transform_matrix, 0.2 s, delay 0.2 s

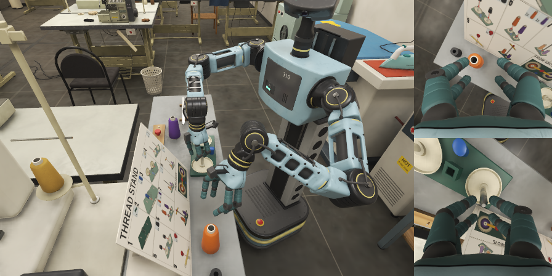R 475 17 98, -1 0 -100, -15 99 0, 20, tips 19 -18 131, 19 18 131, -19 18 131, -19 -18 131. L 542 301 191, 47 6 -88, 13 -99 0, 46, tips 19 31 131, 19 -31 131, -19 -31 131, -19 31 131. Base. Camera 725 631 754, -32 -68 -66, -91 42 1
right matrix: -0.988 -0.151 -0.006 0.475 -0.151 0.988 -0.001 0.017 0.006 0.000 -1.000 0.098; gripper: 0.020; thumb: 0.019 -0.018 0.131; index: 0.019 0.018 0.131; middle: -0.019 0.018 0.131; ring: -0.019 -0.018 0.131
left matrix: 0.873 0.132 0.469 0.542 0.117 -0.991 0.062 0.301 0.473 0.001 -0.881 0.191; gripper: 0.046; thumb: 0.019 0.031 0.131; index: 0.019 -0.031 0.131; middle: -0.019 -0.031 0.131; ring: -0.019 0.031 0.131
base: 0.000 0.000 0.000

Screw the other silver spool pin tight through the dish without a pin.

right matrix: -0.385 -0.923 -0.002 0.464 -0.923 0.385 0.000 0.032 0.001 0.002 -1.000 0.098
left matrix: 0.874 0.132 0.468 0.542 0.117 -0.991 0.062 0.301 0.472 0.001 -0.881 0.191
